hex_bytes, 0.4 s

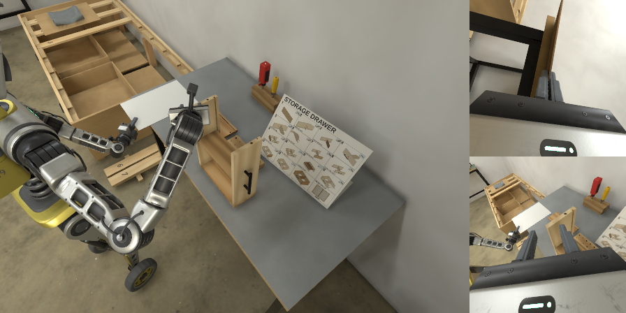R -139 569 617, -12 46 88, 99 0 14, 45. L -528 999 985, 21 0 98, 0 -100 0, 3. Base. Camera 1001, 0 80 60, 100 0 0

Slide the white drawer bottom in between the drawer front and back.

80080080080080080097C7FE914800800800800FFF800800800
